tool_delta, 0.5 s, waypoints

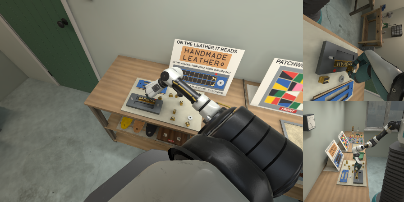R -11 653 505, -26 84 47, -77 11 -62, 5, tips 16 32 124, 16 59 125, 6 45 62, -10 43 56, -22 42 51. Base. Head -38 55. Camera 739, 0 82 57, 100 0 0

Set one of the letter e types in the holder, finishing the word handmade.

R466535519480495463495t501513496i502487496m500500500r500500500l501499500 B500500500
